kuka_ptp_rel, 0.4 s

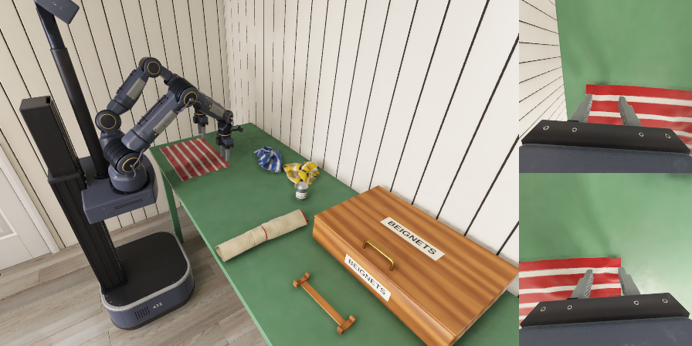R joints -15 57 -2 76 -20 57 27, 541 -75 49, -7 0 -100, 0 -100 0, 46. L joints -6 50 -19 80 -7 54 -1, 542 259 49, -7 0 -100, 1 -100 0, 48. Torso joints 508. Base. Camera 19 -1288 794, 43 72 -55, 85 -52 -1

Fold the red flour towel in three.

R: PTP_REL {A1 3.51, A2 10.99, A3 1.99, A4 -18.93, A5 4.71, A6 20.93, A7 -5.76}
L: PTP_REL {A1 3.46, A2 11.28, A3 0.73, A4 -18.71, A5 1.24, A6 21.81, A7 -1.45}
